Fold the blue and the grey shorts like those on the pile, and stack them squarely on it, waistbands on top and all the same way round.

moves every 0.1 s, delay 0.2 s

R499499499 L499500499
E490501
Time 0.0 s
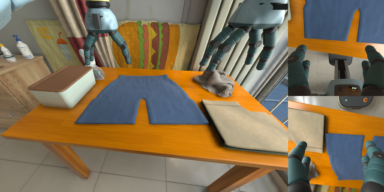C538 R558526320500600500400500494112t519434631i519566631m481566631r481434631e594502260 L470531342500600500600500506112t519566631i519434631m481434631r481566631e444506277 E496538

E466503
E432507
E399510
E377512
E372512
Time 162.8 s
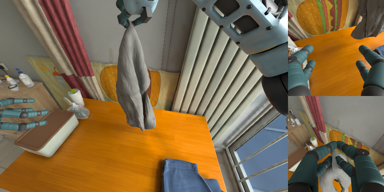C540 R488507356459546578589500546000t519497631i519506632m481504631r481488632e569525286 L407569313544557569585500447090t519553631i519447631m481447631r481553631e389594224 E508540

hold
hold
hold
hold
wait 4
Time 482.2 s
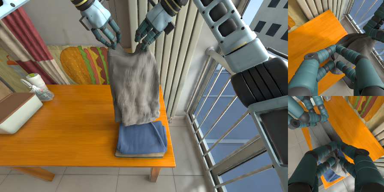C542 R497531362441576526547506588000t518497631i519506632m481511630r481492629e567536299 L472532362534586538581494442000t519504631i519495632m481490630r481507629e413518285 E500542

hold
hold
hold
hold
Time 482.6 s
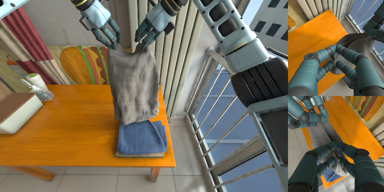C542 R497531362441576526547506588000t518497631i519506632m481511630r481492629e567536299 L472532362534586538581494442000t519504631i519495632m481490630r481507629e413518285 E500542

hold
hold
hold
hold
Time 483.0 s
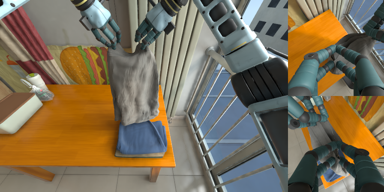C542 R497531362441576526547506588000t518497631i519506632m481511630r481492629e567536299 L472532362534586538581494442000t519504631i519495632m481490630r481507629e413518285 E500542

hold
hold
hold
hold
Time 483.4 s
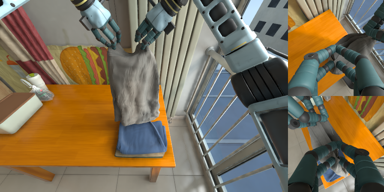C542 R497531362441576526547506588000t518497631i519506632m481511630r481492629e567536299 L472532362534586538581494442000t519504631i519495632m481490630r481507629e413518285 E500542

hold
hold
hold
hold
